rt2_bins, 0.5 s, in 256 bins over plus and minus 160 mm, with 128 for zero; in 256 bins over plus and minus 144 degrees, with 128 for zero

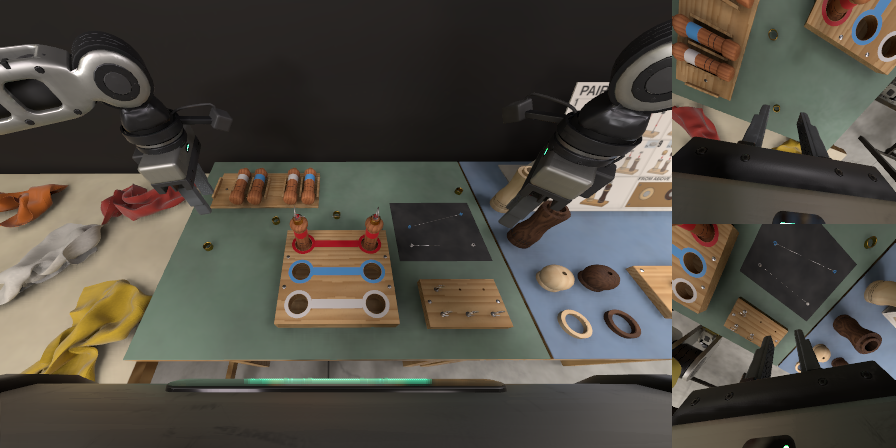R 340 -291 197, 0 0 -100, 77 -64 0, 30. L 392 246 172, 0 0 -100, -97 -23 0, 39. Base. Head 0 55. Camera 112 0 486, 57 0 -82, 0 -100 0

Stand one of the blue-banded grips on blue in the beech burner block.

0 128 128 128 128 128 128 185 197 71 96 128 128 89 164 128 128 128 128 128
